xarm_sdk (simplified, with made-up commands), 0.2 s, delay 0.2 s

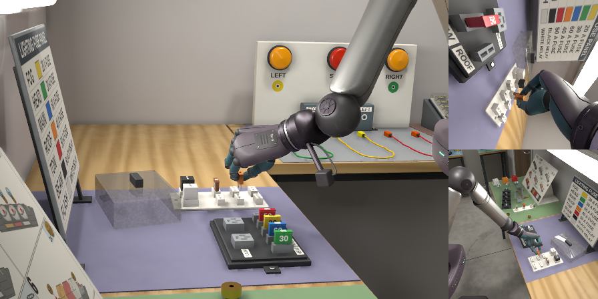R 540 182 912, 35 -67 -66, 91 42 6, 0, tips 15 36 124, 16 55 126, 7 43 69, -9 40 61, -21 40 55. Camera 406 1306 1231, 14 -96 -23, -99 -15 3
arm.set_servo_cartesian([539.6, 182.0, 911.7, 175.1, 48.4, 111.1])
arm.set_gripper_position(0)
arm.move_thumb(15.2, 36.2, 124.0)
arm.move_index(16.2, 54.5, 125.8)
arm.move_middle(6.6, 43.5, 68.7)
arm.move_ring(-9.5, 40.3, 60.6)
arm.move_little(-21.0, 39.8, 54.8)

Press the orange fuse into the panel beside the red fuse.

arm.set_servo_cartesian([528.7, 199.9, 932.8, 174.8, 48.2, 130.8])
arm.move_thumb(16.0, 42.6, 122.1)
arm.move_index(17.2, 48.1, 123.1)
arm.move_middle(6.6, 44.0, 65.7)
arm.move_ring(-9.9, 40.8, 58.1)
arm.move_little(-21.2, 40.8, 52.8)
